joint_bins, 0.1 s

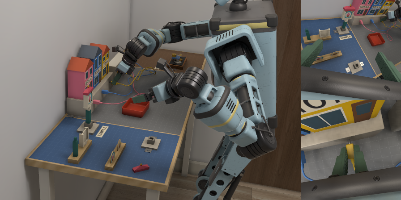R joints 82 19 -84 92 45 -83 75, 545 -52 56, 48 -1 -88, -2 -100 0, 13. L joints -21 49 74 119 -67 87 -28, 278 495 273, 68 -54 -50, -56 -82 12, 110. Torso joints 505. Base. Camera 64 1714 836, 15 -89 -43, -98 -20 7

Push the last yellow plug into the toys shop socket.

130 128 125 124 129 134 127 0 128 128 127 128 127 128 128 255 128 128 128 128
